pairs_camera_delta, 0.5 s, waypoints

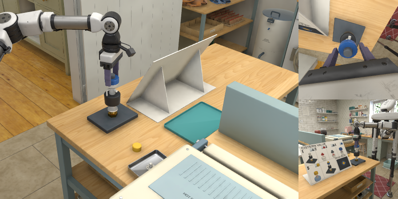R -144 -81 1324, -4 84 53, -29 50 -82, 66. Base. Camera 845, 4 -84 -54

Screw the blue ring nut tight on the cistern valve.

position x=+0 y=+0 z=+0 rotation rx=+2.7 ry=-50.1 rz=-32.0 | base forward=+0 left=+0 turn_left=+0.0
